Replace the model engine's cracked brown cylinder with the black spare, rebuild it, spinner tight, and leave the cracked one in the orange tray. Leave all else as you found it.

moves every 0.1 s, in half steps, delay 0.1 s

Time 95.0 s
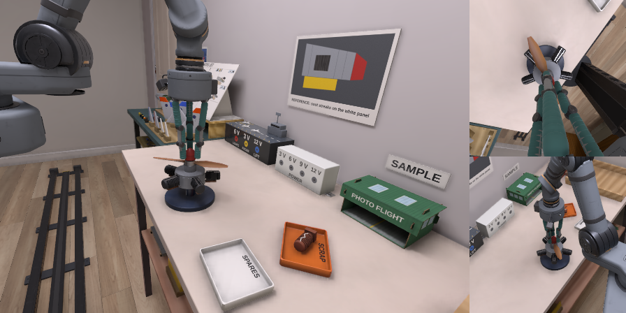C521 R480556393501600501510501400026e443436386

R500504500499620502500
R500504500499620502500
R500504500499622502500
R500504500501622502500
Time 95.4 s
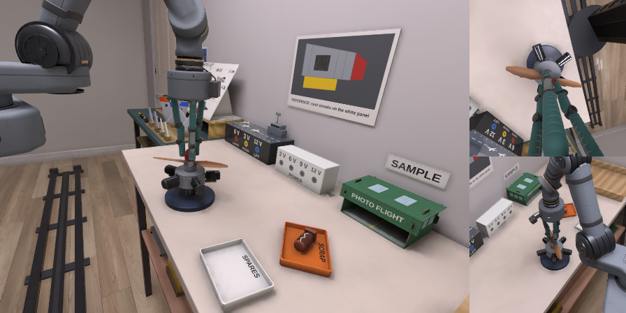C521 R480556393501600500429501430026e442437389

R500504500501622502500
R500504500501622502500
R500504500501622502500
R500504500501622502500
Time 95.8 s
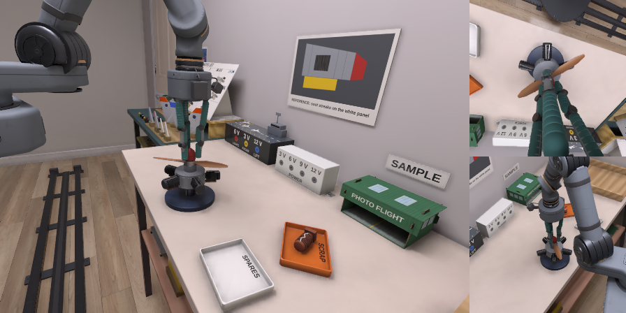C521 R480556393501600500401501512026e441438391

R500504500501622502500
R502504499501622502500
R502504499501622502500
R502504499500614500500
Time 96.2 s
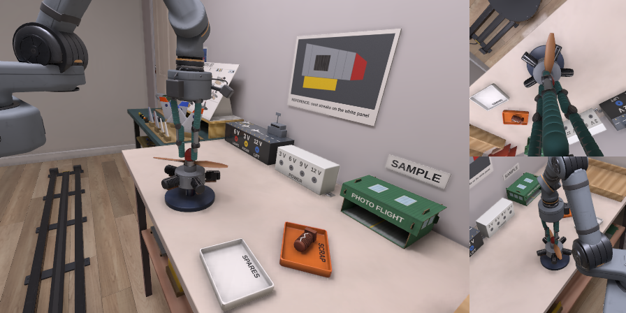C521 R480556393500600499447501585026e440439393

R502504499500572500500
R502504499502528499500
hold
hold
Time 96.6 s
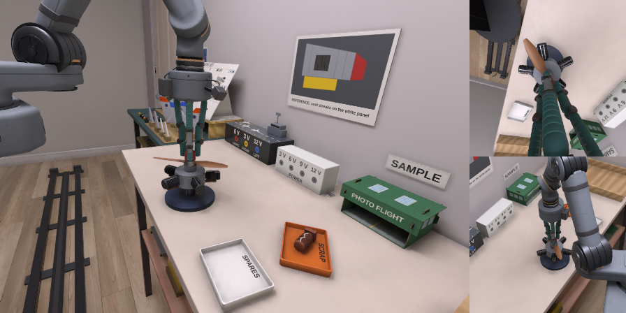C521 R480556393500600499488501599026e439440394

R502500499500500500500
hold
hold
hold
R500500500
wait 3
R500500500500494500510
R500502500500464500500
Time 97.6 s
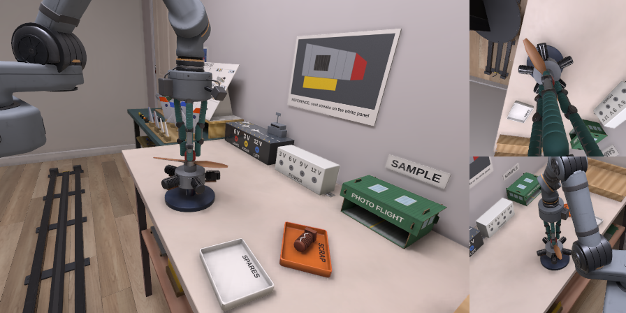C521 R480556393500600499488501599026e439440394

R502502499502430499500
R502502499502402499500
R500500500500386500500
R498500501500380500500
